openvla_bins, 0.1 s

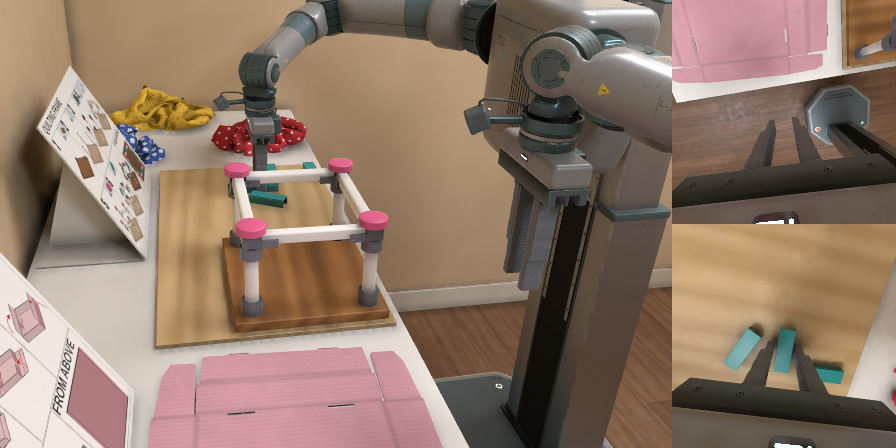R -173 -91 1539, -4 89 45, -22 -44 87, 37. L 230 58 838, -4 89 45, -20 -45 87, 31. Base. Camera 640, 4 -89 -45

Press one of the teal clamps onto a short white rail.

128 128 128 128 128 128 0 128 128 128 128 128 128 61 128 128 128
